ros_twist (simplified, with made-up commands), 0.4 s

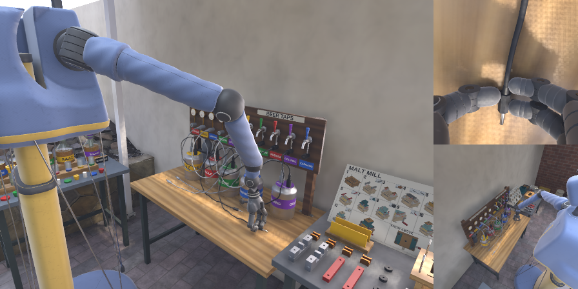R 728 -572 6, 8 -16 -98, 96 26 4, 9, tips 0 -18 159, 15 13 160, -15 15 161. Base. Camera -212 -1355 845, 61 73 -31, 77 -64 2

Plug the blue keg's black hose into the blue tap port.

twist: {linear: {x: 0.001, y: 0.000, z: 0.000}, angular: {x: 0.00, y: 0.00, z: 0.00}}
gripper: {position: 0.000}
thumb: {thumb_x: 0.000, thumb_y: 0.026, thumb_z: -0.013}
index: {index_x: 0.000, index_y: -0.013, index_z: -0.010}
middle: {middle_x: 0.000, middle_y: -0.019, middle_z: -0.010}
cmd_vel: {linear: {x: 0.000, y: 0.000}, angular: {z: 0.000}}
